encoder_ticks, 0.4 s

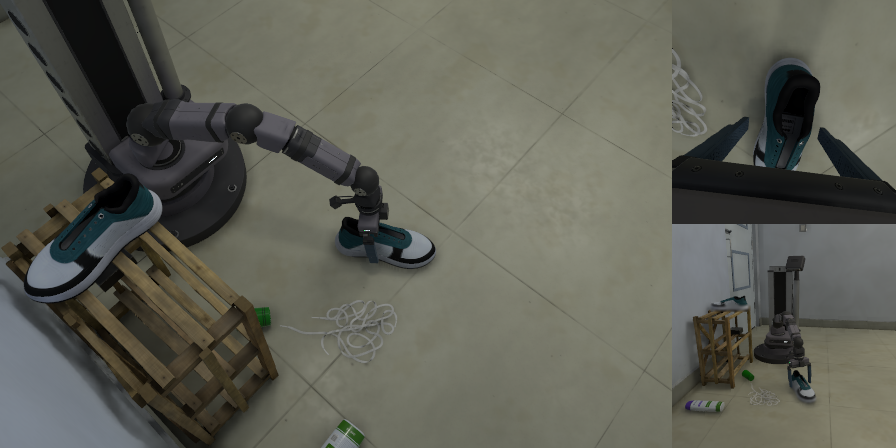R joints -25 63 54 2 54 -10, 612 261 52, 14 9 -99, -56 83 0, 128. Torso joints 7. Camera 1027 -346 1409, -34 36 -87, 74 67 -1
1767,2764,2660,2068,2663,1932,128,7

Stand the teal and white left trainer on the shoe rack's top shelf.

1766,2814,2628,2069,2642,1932,128,7
